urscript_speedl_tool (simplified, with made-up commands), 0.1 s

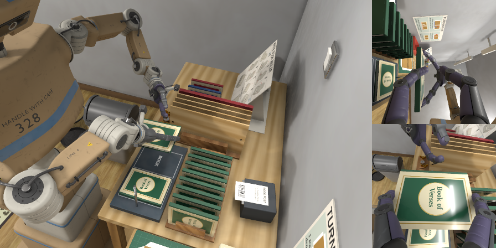R -66 703 671, 29 68 67, 94 -10 -31, 126, tips 0 -85 139, 0 85 140. L -32 664 754, 27 -7 -96, -4 -100 6, 22, tips 0 20 146, 0 -19 147. Base. Camera 914, 4 69 72, 100 -6 0

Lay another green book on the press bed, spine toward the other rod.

right: speedl(in_tool([-0.029, -0.004, 0.173, 0.18, -0.20, 0.12]), a=5)
right: rq_move(0)
right: set_thumb([0.000, 0.000, 0.000])
right: set_index([0.000, 0.000, 0.000])
left: speedl(in_tool([0.087, 0.071, -0.022, 0.65, 0.64, -1.26]), a=5)
left: rq_move(228)
left: set_thumb([0.000, -0.026, -0.010])
left: set_index([0.000, 0.045, -0.015])
set_base([0.000, 0.000, 0.00])
